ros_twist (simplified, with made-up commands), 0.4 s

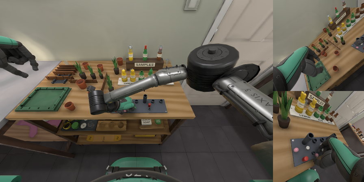R 384 64 22, -1 0 -100, 72 -70 0, 15, tips 15 26 124, 15 69 126, 6 44 74, -10 40 66, -21 39 59. L 392 370 274, 0 0 -100, -98 18 0, 11, tips 14 -29 124, 15 -66 125, 7 -43 74, -10 -40 66, -21 -39 60. Base. Head 0 42. Camera 133 0 462, 66 0 -75, 0 -100 0

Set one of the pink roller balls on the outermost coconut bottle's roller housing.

right_twist: {linear: {x: -0.001, y: 0.000, z: -0.002}, angular: {x: 0.00, y: 0.00, z: 0.00}}
right_gripper: {position: 0.013}
right_thumb: {thumb_x: 0.000, thumb_y: 0.005, thumb_z: 0.000}
right_index: {index_x: 0.001, index_y: -0.007, index_z: 0.000}
right_middle: {middle_x: 0.000, middle_y: 0.000, middle_z: 0.000}
right_ring: {ring_x: 0.000, ring_y: 0.000, ring_z: 0.000}
right_little: {little_x: 0.000, little_y: 0.000, little_z: 0.000}
left_twist: {linear: {x: 0.000, y: 0.000, z: 0.000}, angular: {x: 0.00, y: 0.00, z: 0.00}}
left_gripper: {position: 0.011}
left_thumb: {thumb_x: 0.000, thumb_y: 0.000, thumb_z: 0.000}
left_index: {index_x: 0.000, index_y: 0.000, index_z: 0.000}
left_middle: {middle_x: 0.000, middle_y: 0.000, middle_z: 0.000}
left_ring: {ring_x: 0.000, ring_y: 0.000, ring_z: 0.000}
left_little: {little_x: 0.000, little_y: 0.000, little_z: 0.000}
cmd_vel: {linear: {x: 0.000, y: 0.000}, angular: {z: 0.000}}
head: {pan: 0.00, tilt: 0.00}
